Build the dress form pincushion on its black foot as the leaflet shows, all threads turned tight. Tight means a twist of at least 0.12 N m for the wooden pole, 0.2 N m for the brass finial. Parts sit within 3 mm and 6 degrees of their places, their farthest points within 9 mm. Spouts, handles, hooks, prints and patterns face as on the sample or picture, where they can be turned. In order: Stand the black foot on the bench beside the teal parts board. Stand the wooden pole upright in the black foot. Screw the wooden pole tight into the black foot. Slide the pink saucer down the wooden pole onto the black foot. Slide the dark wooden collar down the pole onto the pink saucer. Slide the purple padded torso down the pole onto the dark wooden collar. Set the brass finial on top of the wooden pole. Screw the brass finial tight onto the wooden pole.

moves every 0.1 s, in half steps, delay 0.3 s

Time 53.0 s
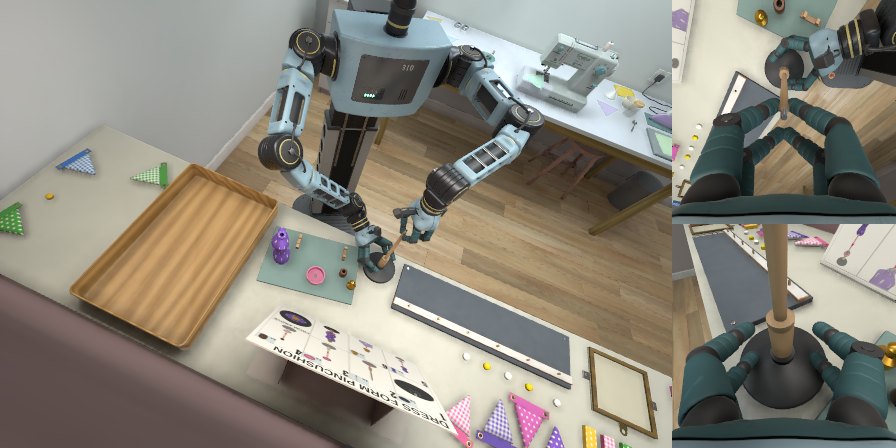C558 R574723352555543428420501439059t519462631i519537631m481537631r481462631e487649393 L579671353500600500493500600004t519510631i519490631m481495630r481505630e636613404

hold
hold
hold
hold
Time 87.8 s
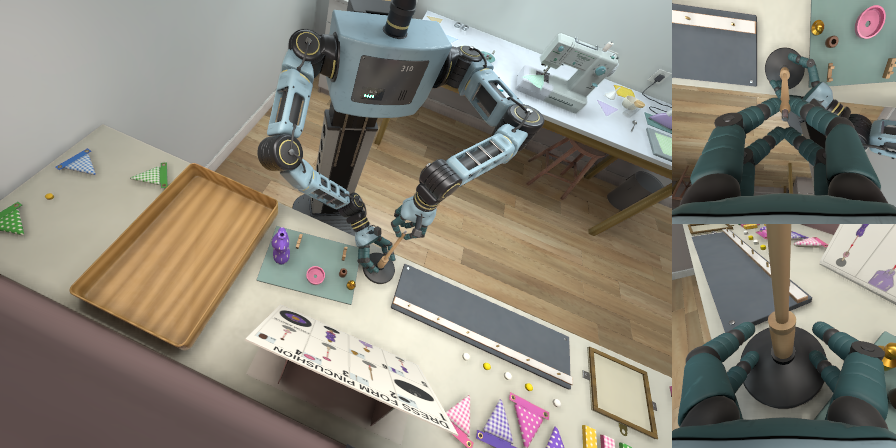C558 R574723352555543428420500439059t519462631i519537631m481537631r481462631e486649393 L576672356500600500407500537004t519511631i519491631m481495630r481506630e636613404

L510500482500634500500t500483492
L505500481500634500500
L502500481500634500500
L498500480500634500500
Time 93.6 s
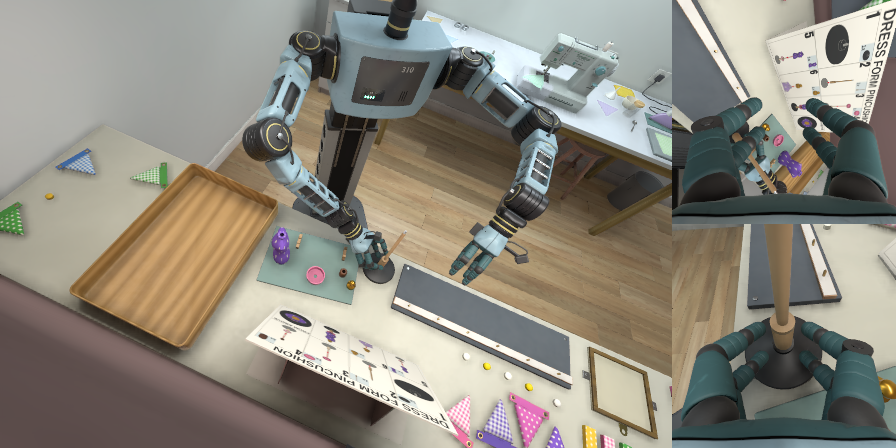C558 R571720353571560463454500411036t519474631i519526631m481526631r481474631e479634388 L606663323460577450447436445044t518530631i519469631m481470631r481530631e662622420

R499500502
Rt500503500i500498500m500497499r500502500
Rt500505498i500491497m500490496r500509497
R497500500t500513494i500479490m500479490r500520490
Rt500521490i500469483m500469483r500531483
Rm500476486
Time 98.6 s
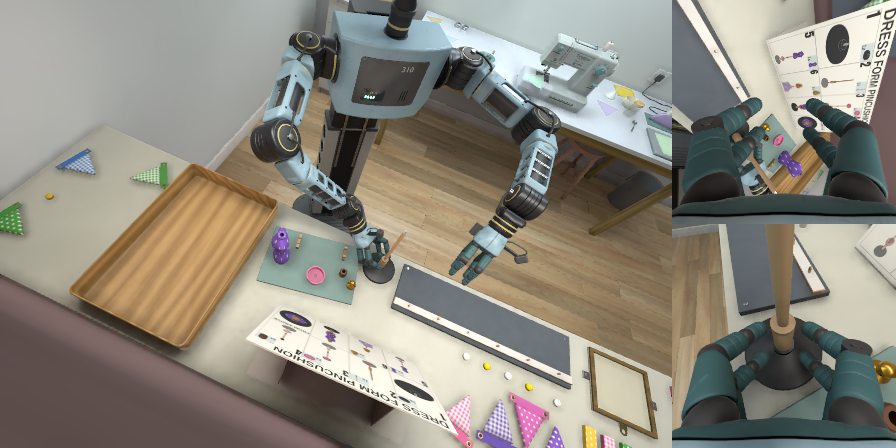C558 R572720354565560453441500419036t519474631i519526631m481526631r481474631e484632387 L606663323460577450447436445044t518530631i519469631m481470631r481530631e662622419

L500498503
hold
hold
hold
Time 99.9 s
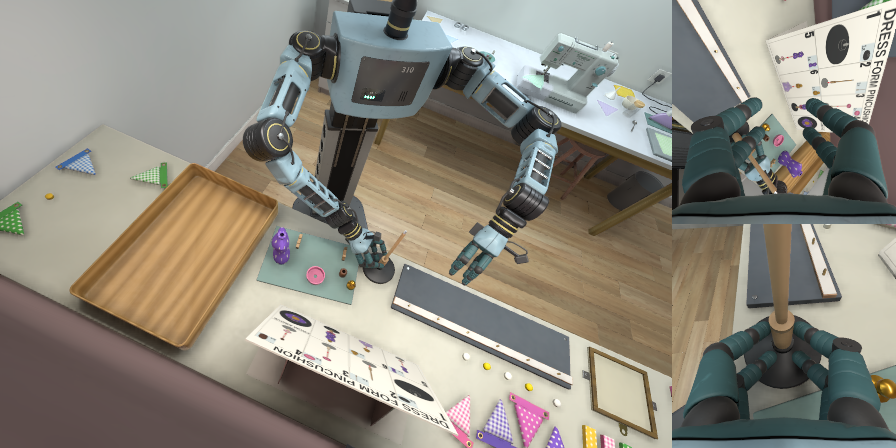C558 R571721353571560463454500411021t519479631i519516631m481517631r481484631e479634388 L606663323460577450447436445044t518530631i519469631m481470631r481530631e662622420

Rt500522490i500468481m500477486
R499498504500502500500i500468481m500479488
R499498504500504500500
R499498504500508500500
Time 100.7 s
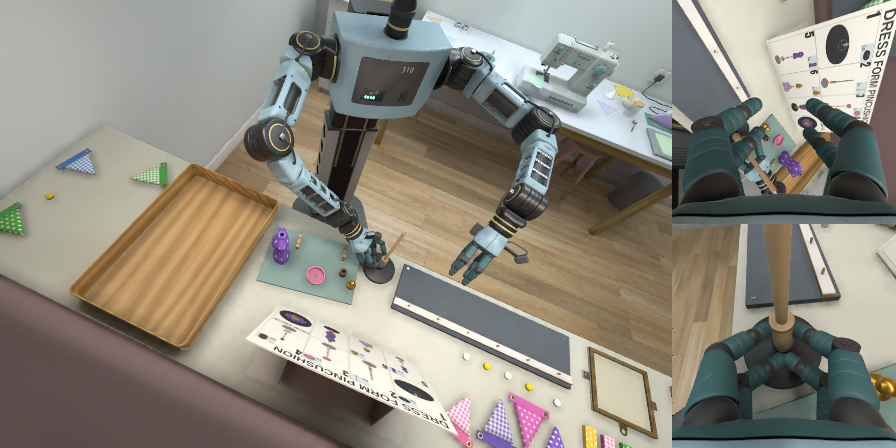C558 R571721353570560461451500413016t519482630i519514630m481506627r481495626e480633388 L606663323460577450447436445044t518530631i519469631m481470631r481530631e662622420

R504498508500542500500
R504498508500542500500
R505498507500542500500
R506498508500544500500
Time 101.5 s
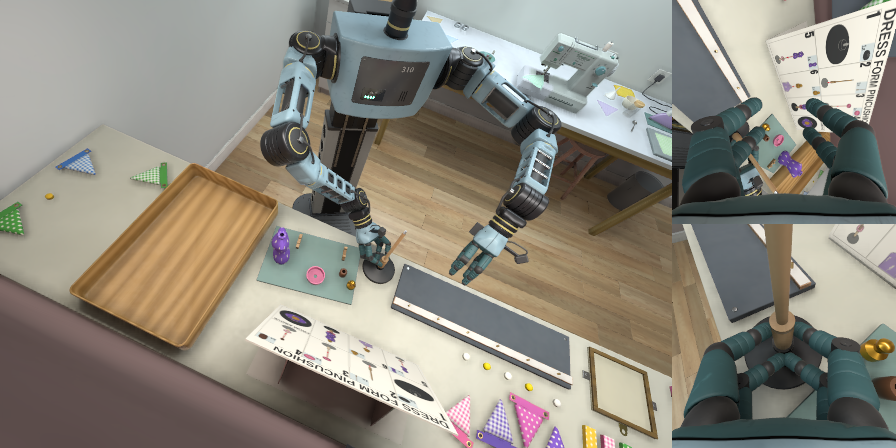C558 R572721354549560437421500439016t519483629i519515631m481506627r481495626e490634386 L606663323460577450447436445044t518530631i519469631m481470631r481530631e662622420

R506498505500544500500
R506498505500536500500
hold
hold
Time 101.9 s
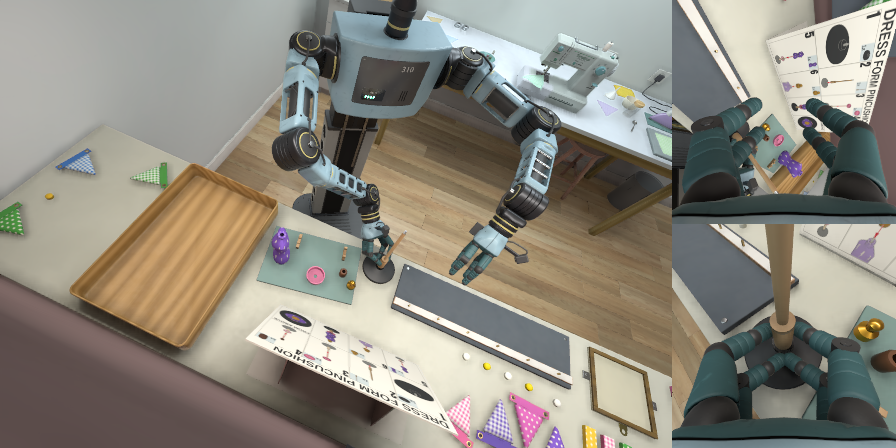C558 R573721355532560427409500459016t518483629i519515631m481506627r481495626e496638387 L606663323460577450447436445044t518530631i519469631m481470631r481530631e662622420

hold
hold
R499498502500500500500
hold
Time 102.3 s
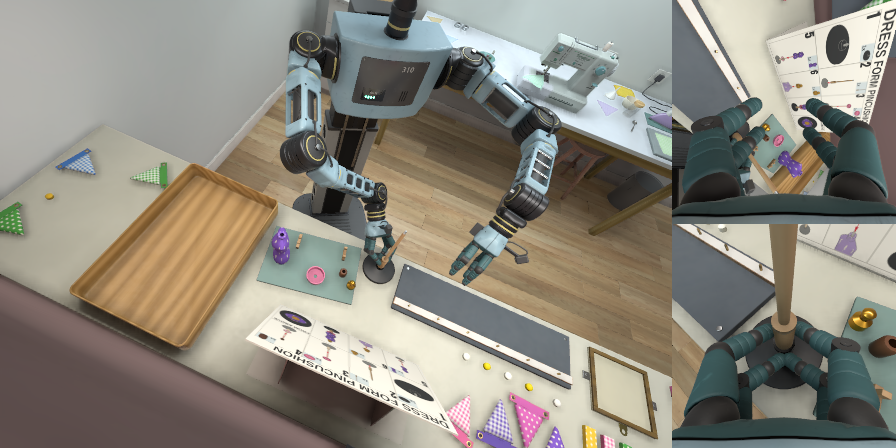C558 R573721355523560424404500470016t518484629i519516632m481506627r481495626e501640388 L606663323460577450447436445044t518530631i519469631m481470631r481530631e662622419

Rt501518493i499465477
Rt501517493i499464477
Ri499464477
Rt501512496i499475487m500486492r500514492
Rt500503499i500494498m500497498r500503498
Rt500498500i500502500m500502500r500499500
Rt500496500i500503500m500503500r500497500
Rt500493500i500508499m500509501r500491501
Rt501486501i500514499m500517503r500482503
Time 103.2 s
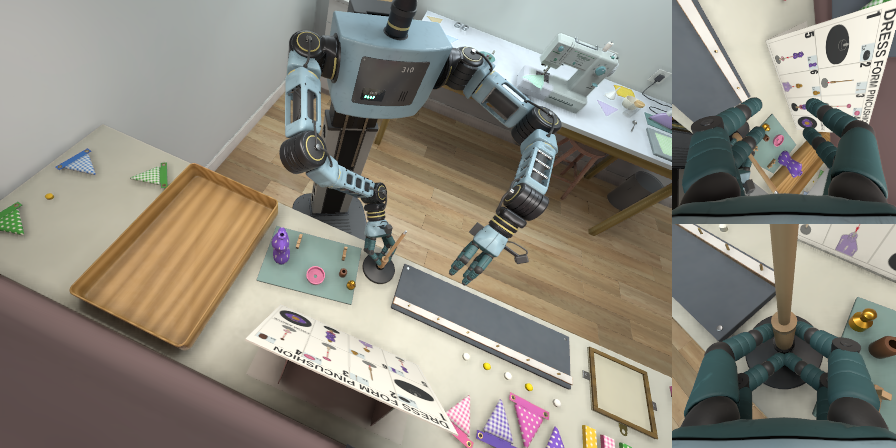C558 R573721355524561424405499470016t518484629i519517632m481506627r481495627e501640388 L606663323460577450447436445044t518530631i519469631m481470631r481530631e662622420

Rt501490501i500510499m500517503r500482503
Rt501495501i500505499m500513502r500486502
Rm500508501r500492502
Rr500495501
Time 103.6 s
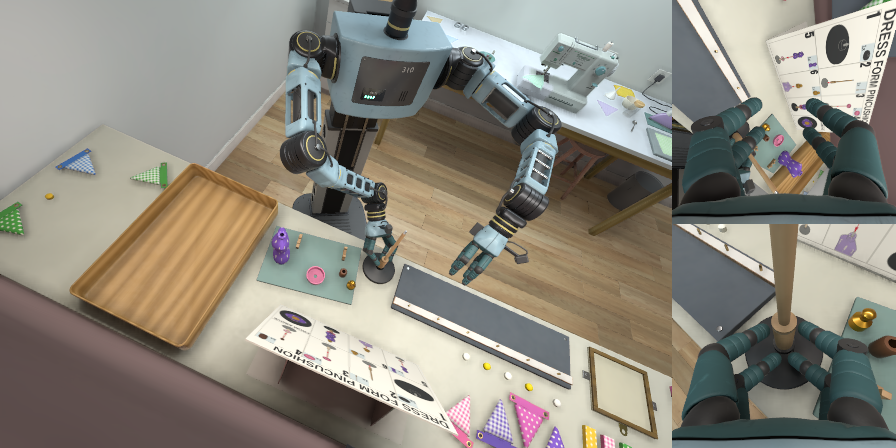C558 R573721355523561424404500470033t518476630i519525632m481515628r481486628e501640388 L606663323460577450447436445044t518530631i519469631m481470631r481530631e662622420

Rt500500501
hold
hold
R492492519t500492500i500508500m500510500r500491500
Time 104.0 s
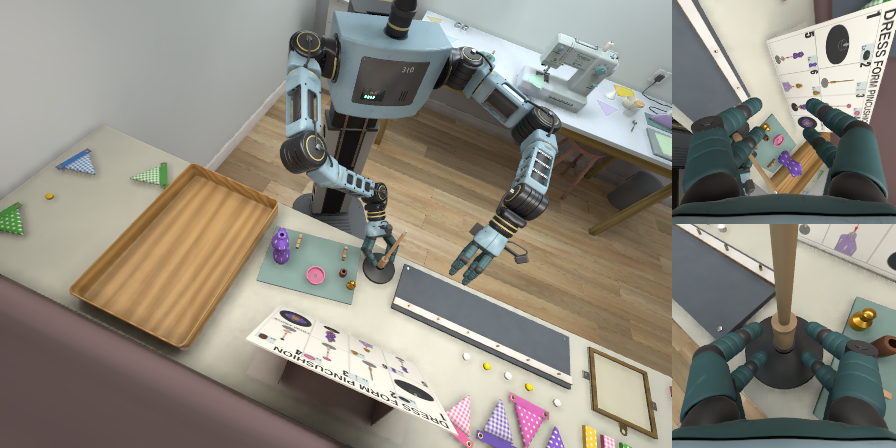C558 R573721355523561424404500470043t519470631i519530631m481528631r481472631e501640388 L606663323460577450447436445044t518530631i519469631m481470631r481530631e662622420

R485484537t500480499i500520500m500521500r500479500
R470474553497504500500t500480499i500520500m500521500r500479500
R454466553493510499500t500487500i500515500m500515500
R429466527488520498500
R407466493484528497500
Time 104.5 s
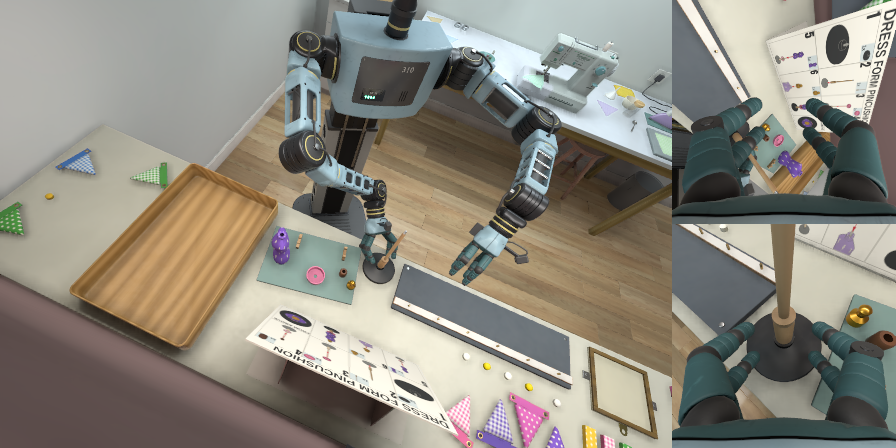C558 R572719358523561424404500470068t519457631i519541631m481541631r481459631e500640387 L606663323460577450447436445044t518530631i519469631m481470631r481530631e662622420

R392472465483532496500
R386476450483532496500
R384480446486528499500
R382480444487524500500
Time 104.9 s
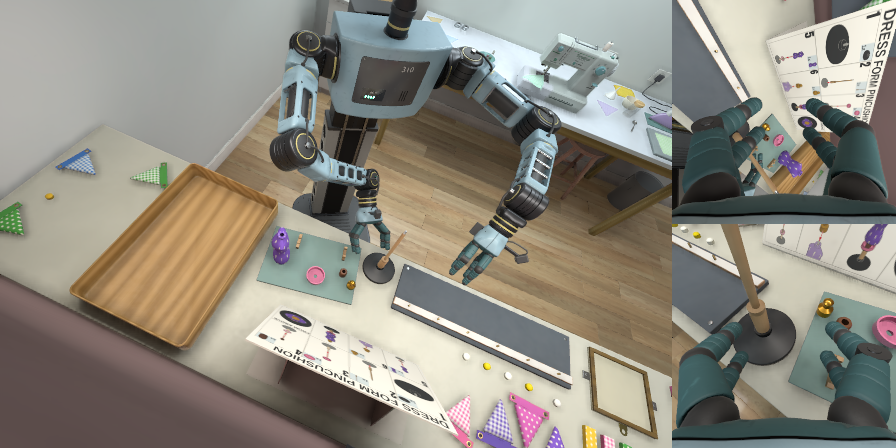C558 R561714362516556419402499480086t519449631i519551631m481551631r481449631e495639387 L606663323460577450447436445044t518530631i519469631m481470631r481530631e662622420

R381484446490522500500
R382486444493518499500e411486523
R390496445493516499500e419494526
R400502446494514501500e431498526
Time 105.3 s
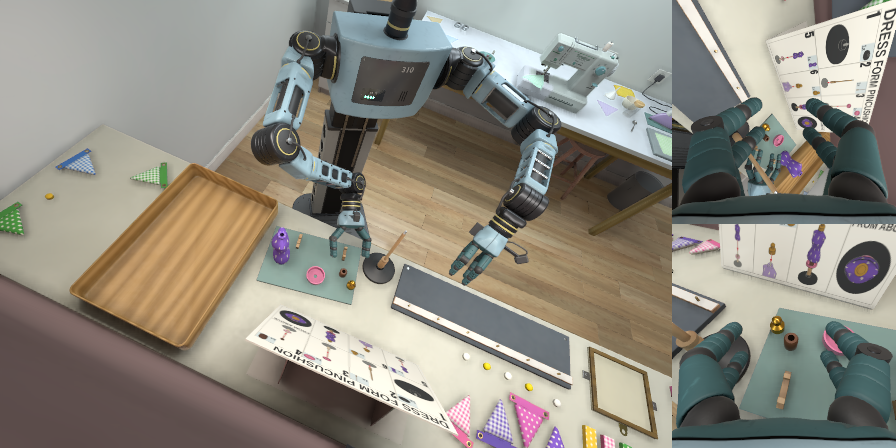C558 R542711353504549413400499495087t519449631i519551631m481551631r481449631e484636388 L606663323460577450447436445044t518530631i519469631m481470631r481530631e662622420

R424514450494512501500e457508521
R448522457497510500500e475520518
R472520471e487522513
hold
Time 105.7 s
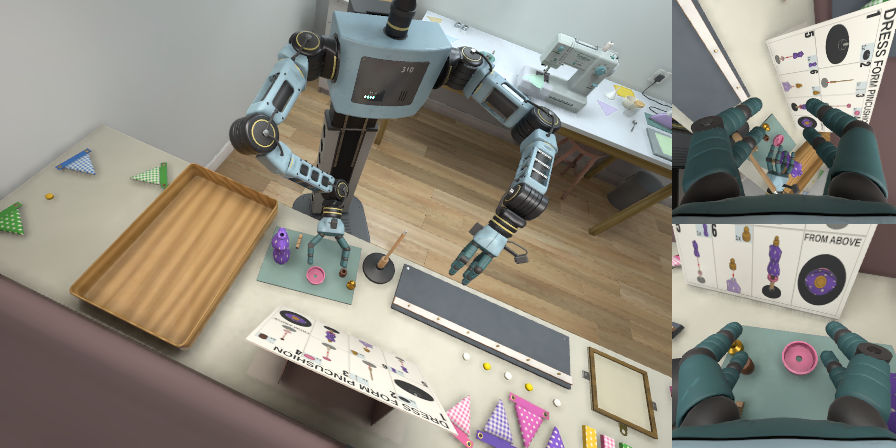C558 R525710344496546411400500504087t519449631i519551631m481551631r481449631e471634391 L606663323460577450447436445044t518530631i519469631m481470631r481530631e662622420

hold
hold
hold
R499514502t500504500i500495500m500495500r500506500
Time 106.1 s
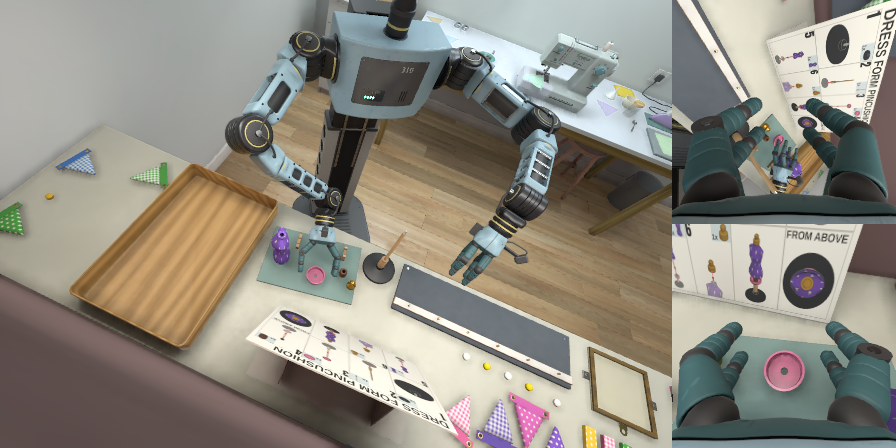C558 R520713339493545411400500507087t519449631i519552631m481551631r481449631e467637394 L606663323460577450447436445044t518530631i519469631m481470631r481530631e662622419

R499528502
R499542502t500504500i500495500m500495500
R499544502t500504500i500496500m500496500r500503500
R500542503t500506500i500490500m500490500r500510500
R499536502t500502500i500498500m500498500r500501500
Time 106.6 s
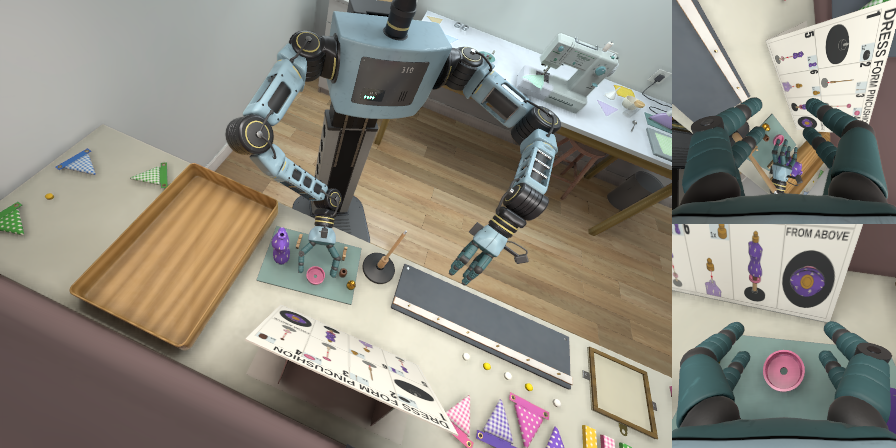C558 R520715339493545411400500508081t519452631i519549631m481548631r481453631e468638394 L606663323460577450447436445044t518530631i519469631m481470631r481530631e662622419

R500524503t500509500i500486500m500486500r500513500
Rt500499500i500502500m500502500r500497500
Rm500504500
hold
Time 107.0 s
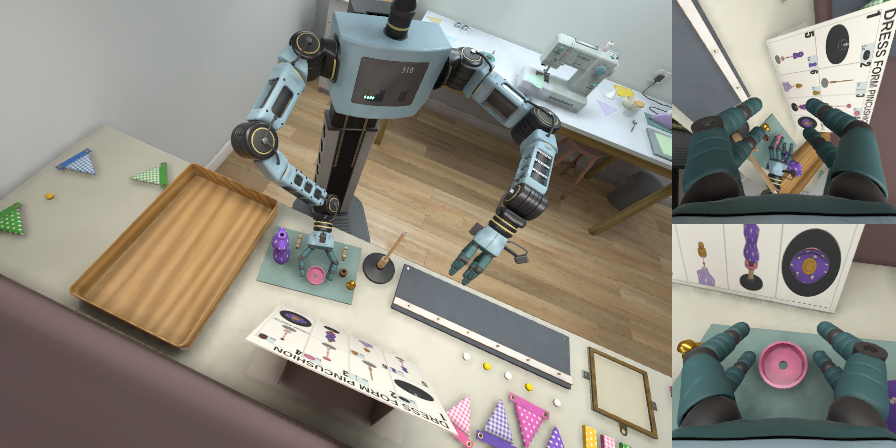C558 R520722338493545411400500508069t519457631i519542631m481542631r481459631e471642394 L606663323460577450447436445044t518530631i519469631m481470631r481530631e662622419

hold
hold
R497500503t500511500i500489500m500488500r500512500
R499502504m500488500r500512500
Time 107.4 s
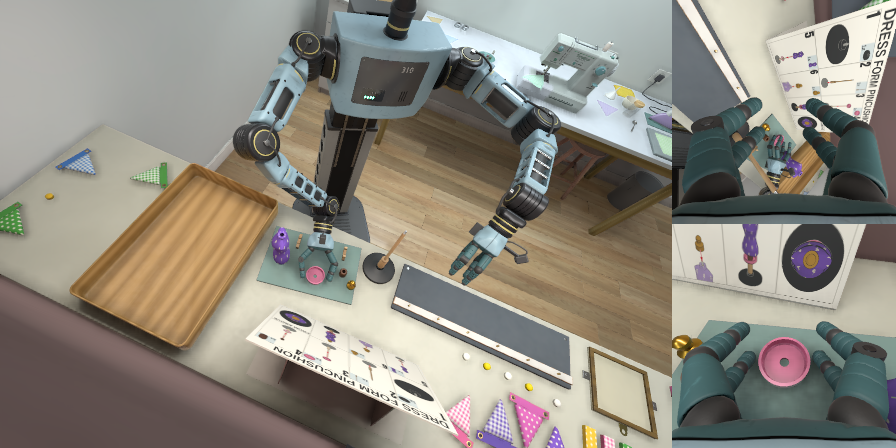C558 R520723339493545411400500508070t519456631i519542631m481543631r481457631e471643394 L606663323460577450447436445044t518530631i519469631m481470631r481530631e662622419

Rt500506500i500494500m500494500r500506500
Rt500502499i500495499m500495499r500505499
R499502502t500504499i500492499m500490499r500510499
Ri500492499
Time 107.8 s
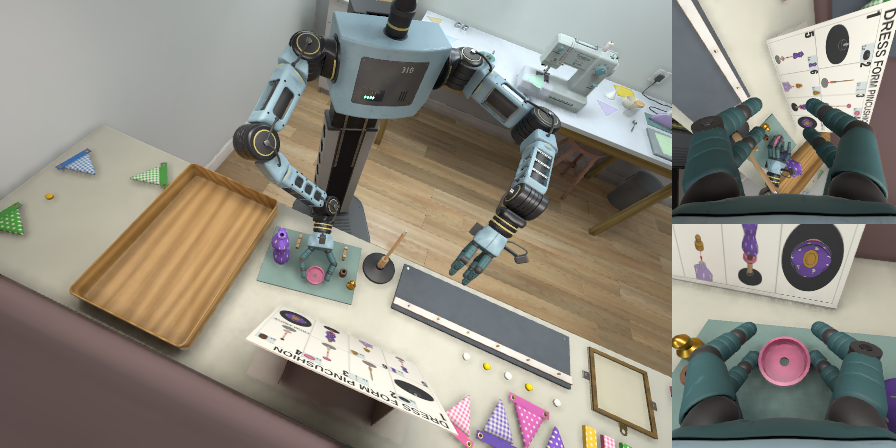C558 R520724339493545411400500508054t519465631i519535631m481536631r481464631e471643394 L606663323460577450447436445044t518530631i519469631m481470631r481530631e662622419

Rr500510499
R499500502m500491499
hold
Rt500499501i500505501m500495500r500504500
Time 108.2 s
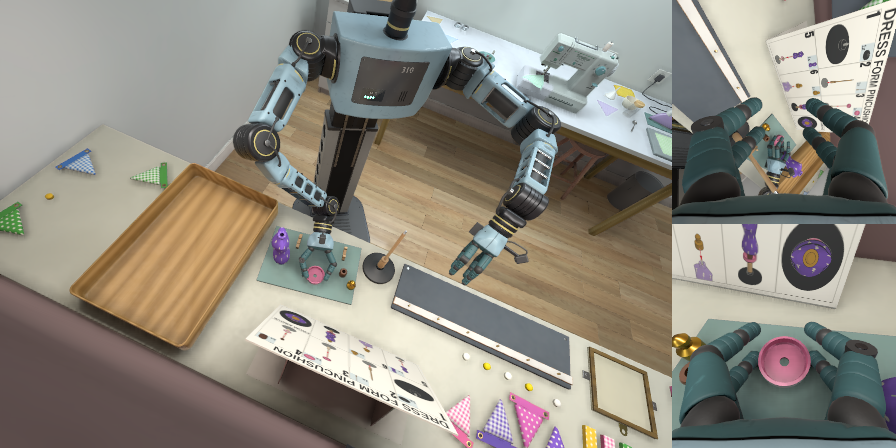C558 R520724339493545411400500507043t519469630i519528630m481536631r481465631e471643394 L606663323460577450447436445044t518530631i519469631m481470631r481530631e662622419

R499490502r500505500
R499474502m500494500r500506500
R502448501500492500500m500493500r500507500
R509424502500482500500m500492499r500508500
R525410505500466500500m500491499
R545406506498452499500m500490499r500509499
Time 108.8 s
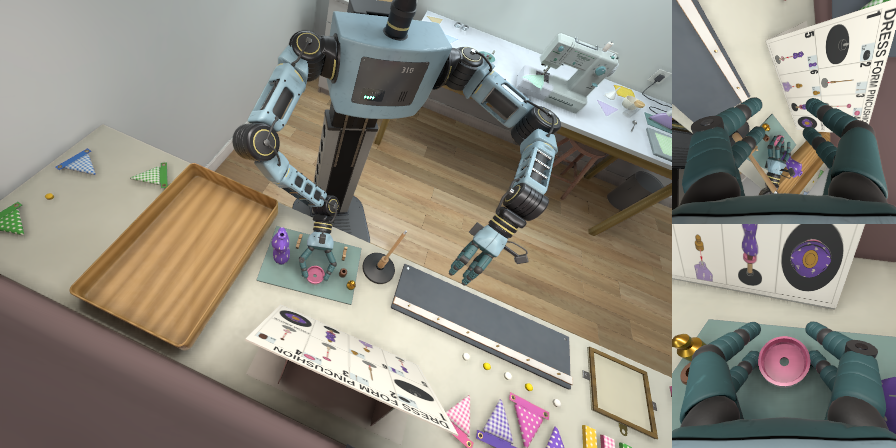C558 R520723339493546411400500507047t519468631i519531631m481536631r481464631e471643394 L606663323460577450447436445044t518530631i519469631m481470631r481530631e661622419

R563408508498440499500r500510499
R575412510498434499500m500489499r500511499
R581412512500432500500m500489498r500512498
R585408513500432500500m500488498e474428510
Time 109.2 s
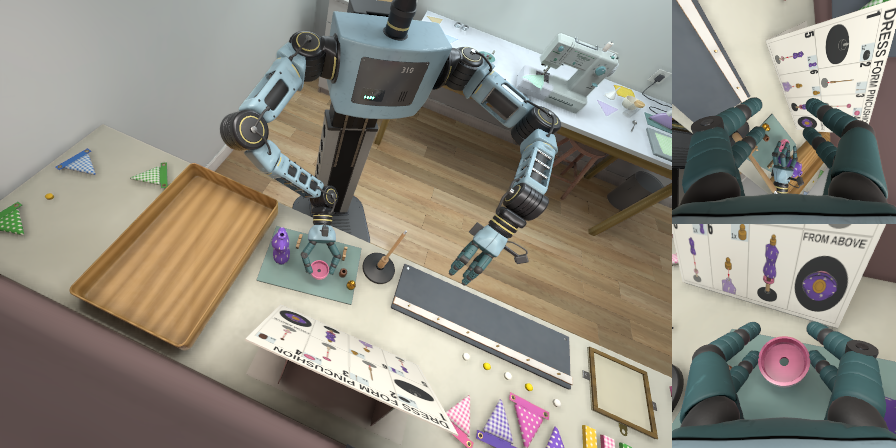C558 R523710339506546411400500493047t519468631i519531631m481535632r481464632e463633395 L606663323460577450447436445044t518530631i519469631m481470631r481530631e662622420

R588400516500438500500r500513498e486426504 Le497500497
R588392519498444499500m500487498r500514498e500424500
R584386520498456499500m500486498e507422498
R582382521500466500500r500515497e519420495
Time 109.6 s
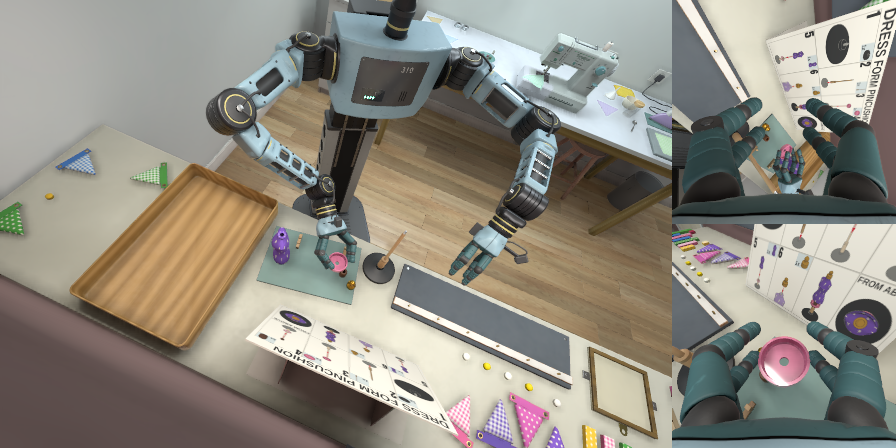C558 R536696341537546419409500458047t519468631i519531631m481535631r481465632e457623397 L606663323460577450447436445044t518530631i519469631m481470631r481530631e662622419

R581380525500476500500m500485498r500516497
R581382528500484500500m500484497
R582390529500488500500r500517497
R588404529500488500500m500483497
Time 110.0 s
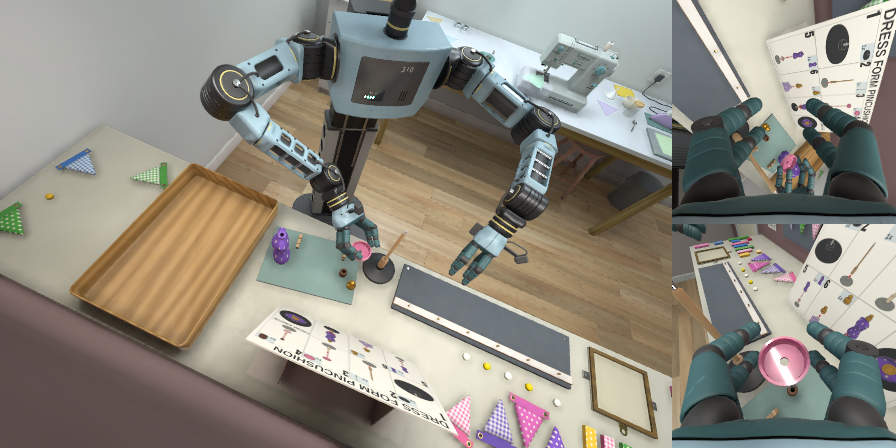C558 R550679343557545432423500436047t519468631i519531631m481535631r481465632e458610397 L606663323460577450446436445044t518530631i519469631m481470631r481530631e661622419

R588430529500488500500m500482497r500518496
R581460525500488500500
R563484518m500481496r500519496
R537496512
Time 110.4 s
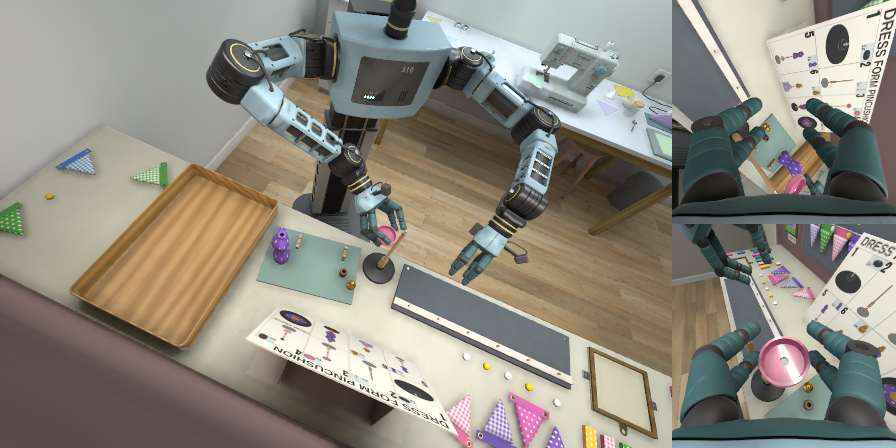C558 R563661347563546437429500430047t519468631i519531631m481535631r481465631e465596395 L606663323460577450446436445044t518530631i519469631m481470631r481530631e661622419

Rm500480496r500520496
Rm500479496
Rm500479495r500521495
Rm500478495
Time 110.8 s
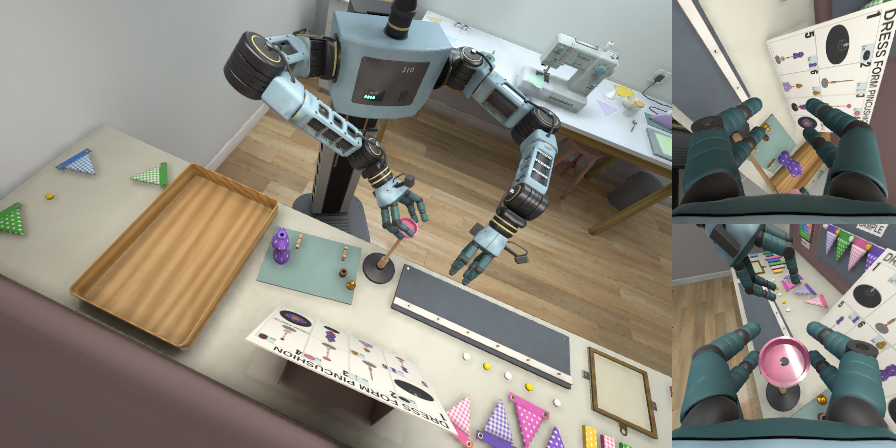C558 R575657350565546440432500426047t519468631i519531631m481535631r481465631e474592393 L606663323460577450447436445044t518530631i519469631m481470631r481530631e661622419

Rr500522495
R499502502m500477495
R500510500502500501500r500523495
R503520500m500476494r500524494
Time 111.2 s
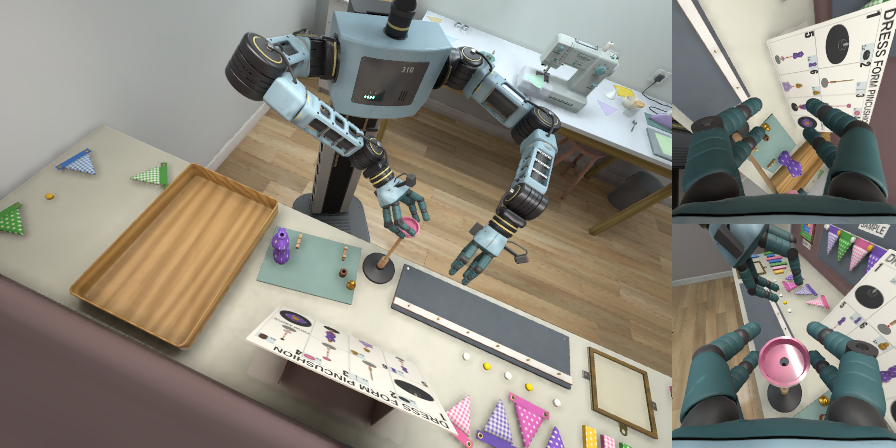C558 R575657351566546440433500426047t519468631i519531631m481535631r481465631e474592393 L606663323460577450447436445044t518530631i519469631m481470631r481530631e662622420

R502530501502500504500
R502534501m500475494r500525494
R499538502
R499542502500500500500m500474494r500526494
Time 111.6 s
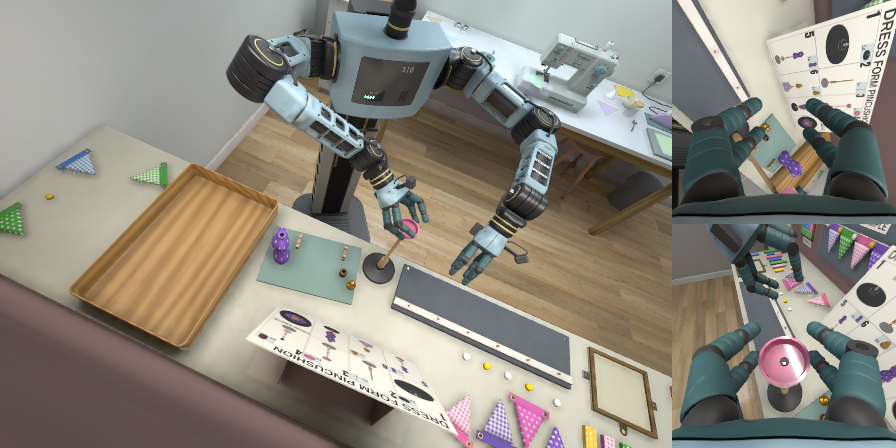C558 R575658351566546440433500426047t519468631i519531631m481535631r481465631e475592392 L606663323460577450447436445044t518530631i519469631m481470631r481530631e662622420

R497552503m500474493r500526493
R497566503m500473493r500527493
R497582503
R500596503m500472493r500528493
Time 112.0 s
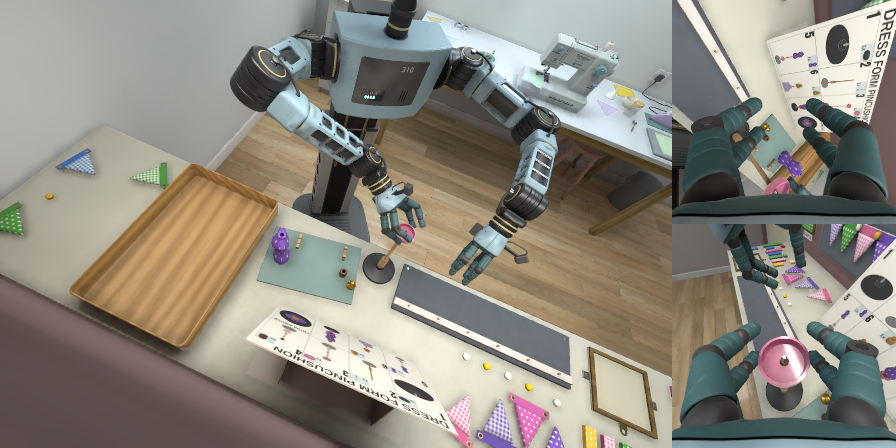C558 R576665350565547441433499426047t519468631i519531631m481535631r481465631e476596390 L606663323460577450447436445044t518530631i519469631m481470631r481530631e662622420

R499606502m500472492r500528492
R497610503m500471492r500529492
R497608503
R499602504m500470492r500530492
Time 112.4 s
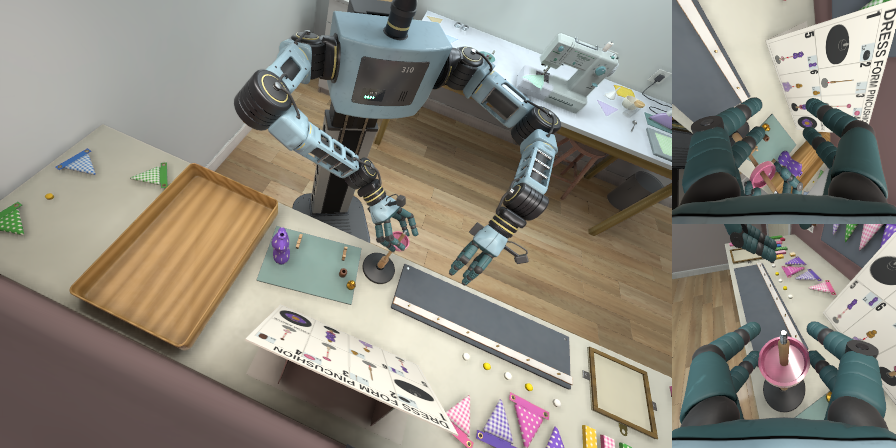C558 R576678350565547441433500426047t519468631i519531631m481534631r481465631e478606387 L606663323460577450447436445044t518530631i519469631m481470631r481530631e662622420

R497590503
R497574503m500469491r500531491
R497556503
R499538504m500468491r500532491
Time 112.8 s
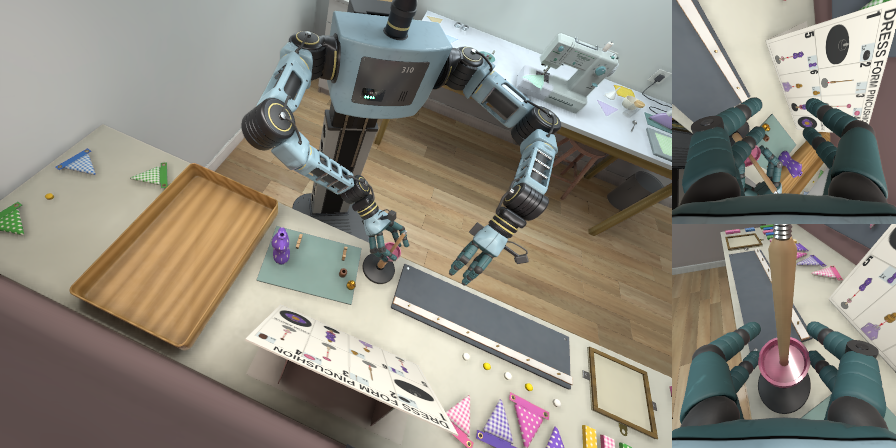C558 R576696350565547441433500426047t519468631i519531631m481534631r481465631e480620386 L606663323460577450447436445044t518530631i519469631m481470631r481530631e662622420

R497522503r500532490
Rr500533490
R499502502m500467490
Rr500534490
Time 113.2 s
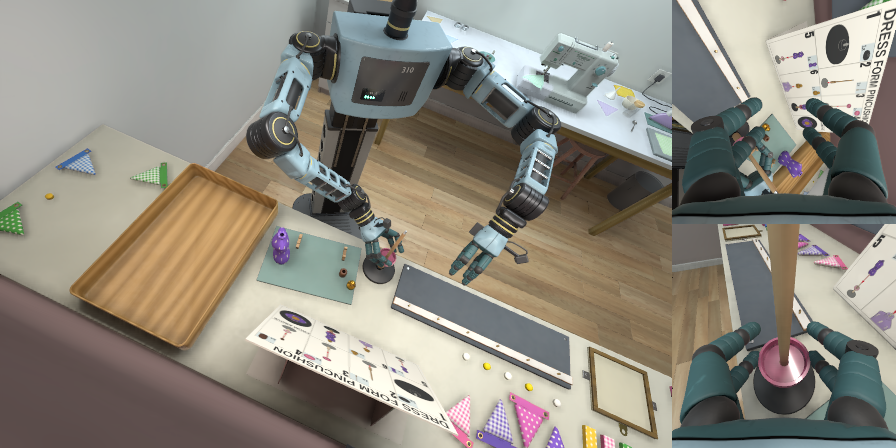C558 R576705351565547441433500426047t519468631i519531631m481534631r481465631e482628386 L606663323460577450447436445044t518530631i519469631m481470631r481530631e662622420

Rm500466490r500534489
Rt500497500i500503500m500468491r500532490
Rt500487500i500513500m500478495r500522495
Rm500480496r500521496
Rm500482497r500519496
Rm500483497r500517497
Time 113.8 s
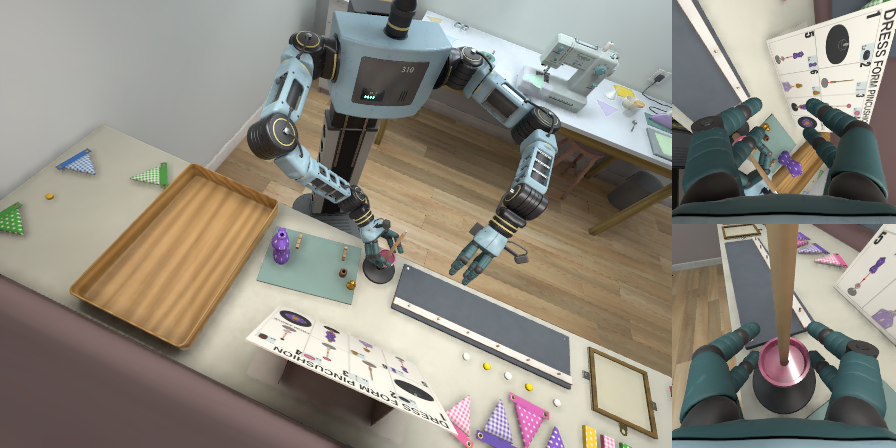C558 R576706350565547441433500426051t519466631i519533631m481534631r481466631e482629386 L606663323460577450447436445044t518530631i519469631m481470631r481530631e662622420

Rm500485497r500515497
Rm500487498r500513498
Rm500488498r500512498
Rm500490499r500510499
Rm500492499r500508499
Rm500494499r500506499
Rm500495499r500505499
Rm500497500r500503500
Rm500499500r500501500
Rm500501500r500499500
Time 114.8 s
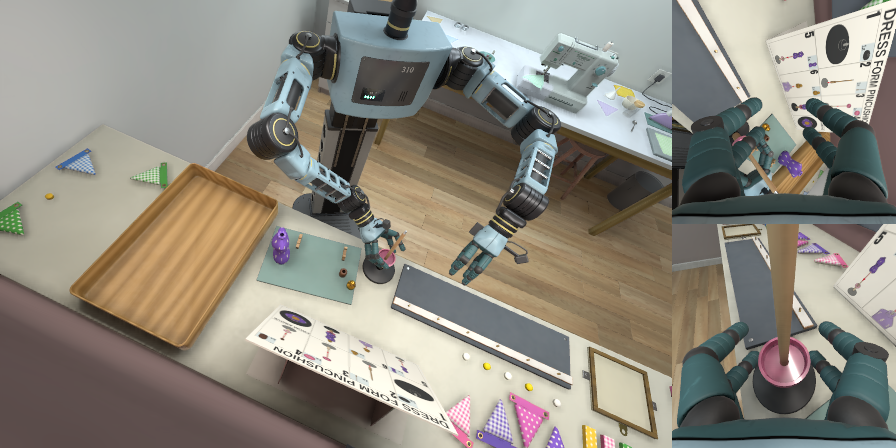C558 R576706350565547441433500426073t519455631i519544631m481536631r481464631e482629386 L606663323460577450447436445044t518530631i519469631m481470631r481530631e662622420

Rm500502500r500498500
Rm500503500r500497500
Rm500504500r500496500
Rm500506500r500494500
Rr500494500
Rm500504500
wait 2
R486496514
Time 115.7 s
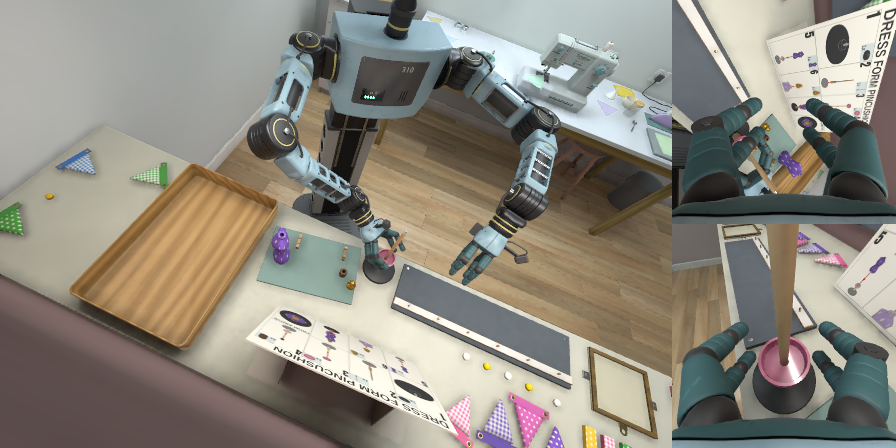C558 R576706350565547441433500426073t519455631i519544631m481542631r481459631e482629386 L606663323460577450447436445044t518530631i519469631m481470631r481530631e662622420

R470492527
R449488543
R432488551500504500500
R415496531500508500500
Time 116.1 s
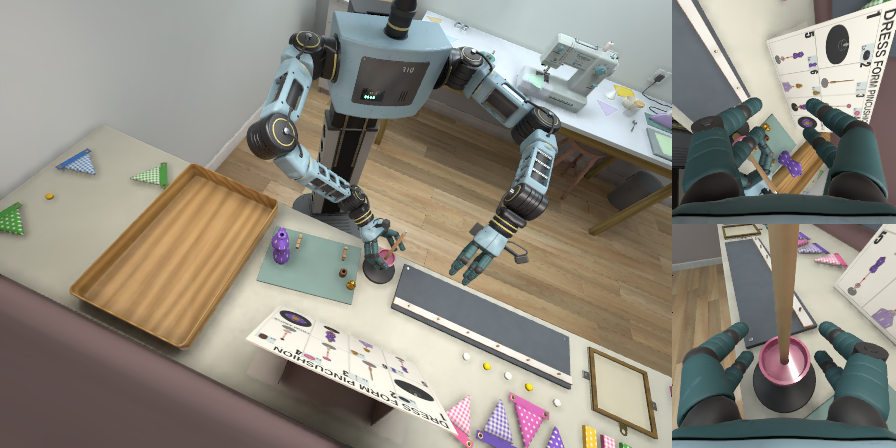C558 R575706351565547441433500426073t519455631i519544631m481544631r481456631e482629386 L606663323460577450447436445044t518530631i519469631m481470631r481530631e662622420

R402508499502514501500
R397518464502518501500
R398522444503520503500
R406524438505518504500
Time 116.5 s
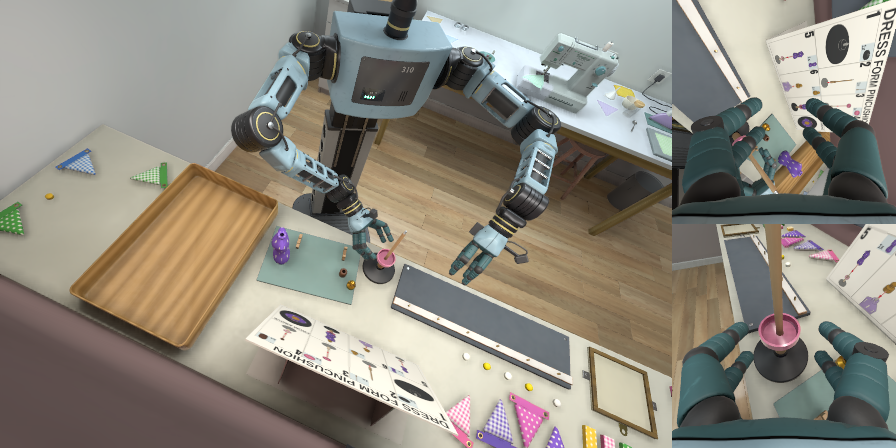C558 R564704357563548439431499428073t519455631i519544631m481544631r481456631e473627389 L606663323460577450447436445044t518530631i519469631m481470631r481530631e662622420

R420524439506516505500
R447530448506512505500
R473534457505508504500
R492528472
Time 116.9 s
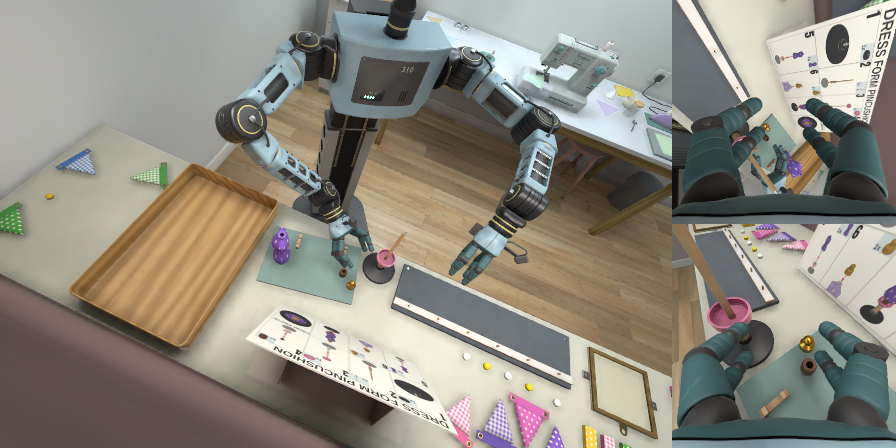C558 R548708349557550434424500435073t519455631i519544631m481544631r481456631e464627393 L606663323460577450447436445044t518530631i519469631m481470631r481530631e661622419

hold
hold
hold
hold
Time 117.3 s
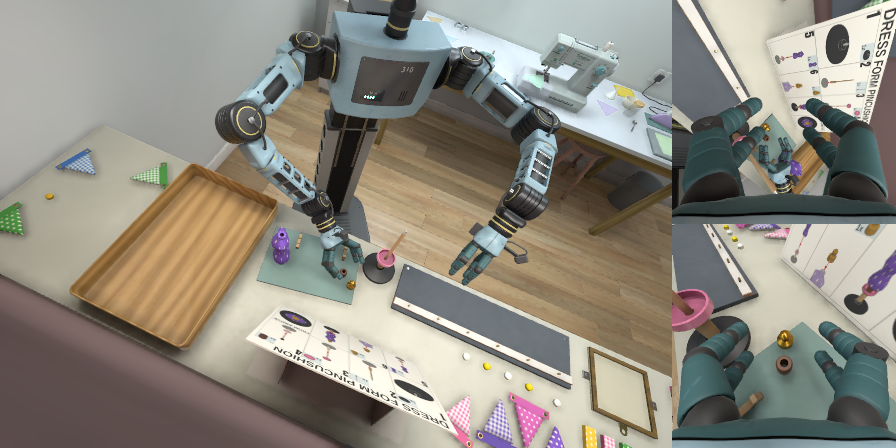C558 R543713342553552433421500438073t519455631i519544631m481544631r481456631e463628394 L606663323460577450447436445044t518530631i519469631m481470631r481530631e661622419

R500510503t500511500i500489500m500488500r500512500
R499520502i500488500
R499530502t500511500i500489500m500488500r500512500
R499532502t500507500i500493500m500493500r500507500
R500532503t500504499i500494499m500494499r500506499
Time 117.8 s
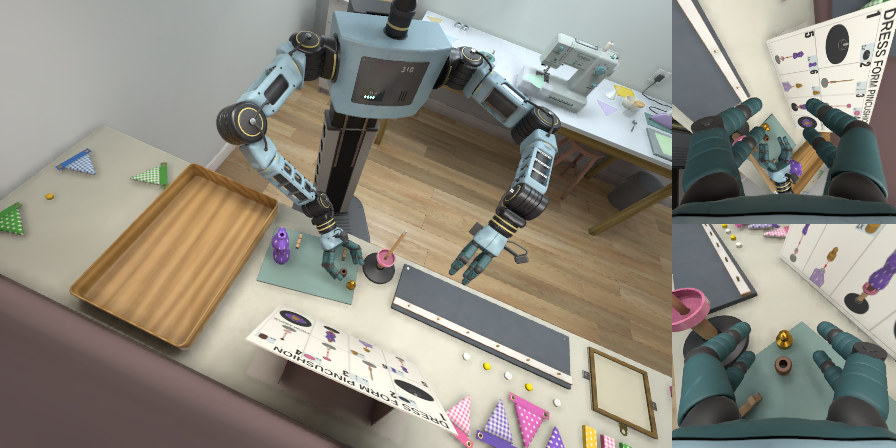C558 R543714342553552433421500438063t519461632i519540631m481539631r481460631e464629393 L606663323460577450447436445044t518530631i519469631m481470631r481530631e662622420

R500526503t500505500i500495500m500495500r500504500
R500518503t500503499i500497499m500497499r500503499
Rt500506499i500492499m500492499r500508499
Rt500502500i500497500m500498500r500502500
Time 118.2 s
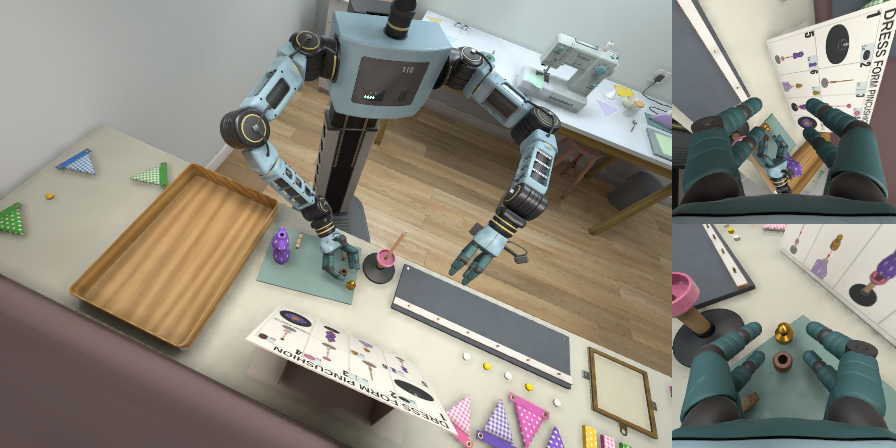C558 R543719342553552433421500438044t519470631i519530631m481530631r481470631e465633393 L606663323460577450446436445044t518530631i519469631m481470631r481530631e661622419

Rt500504499i500493499m500493499r500507499
Rt500499501i500502501m500502501r500499501
hold
Rt500509501i500496501m500497501r500503501
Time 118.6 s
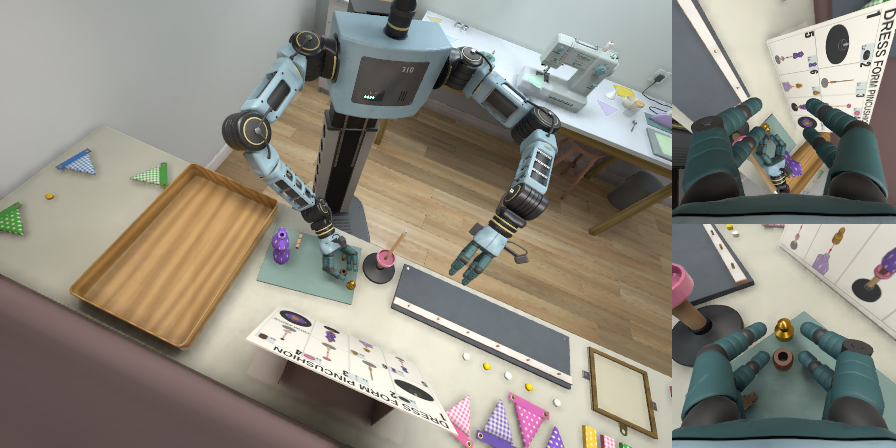C558 R543721342553552433421500438032t519475630i519523630m481523630r481476630e466634394 L606663323460577450447436445044t518530631i519469631m481470631r481530631e662622420

Ri500495500
R500500503t500506500i500495500m500495500r500505500
Rt500503500i500494500m500494500r500506500
Rm500494500r500505500
R500500500t500503499i500497499m500496499r500503499
